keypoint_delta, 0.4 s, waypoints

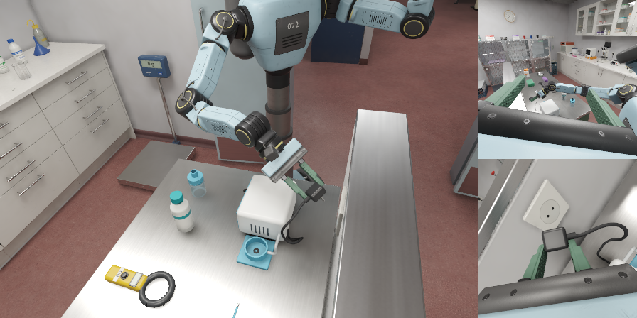R 129 560 523, 65 57 -51, -76 44 -47, 39. L 346 133 999, -76 7 -65, -62 25 75, 110. Camera 763, -6 65 76, 100 9 0

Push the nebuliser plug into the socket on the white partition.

R501526518498430455531456488 L500500500
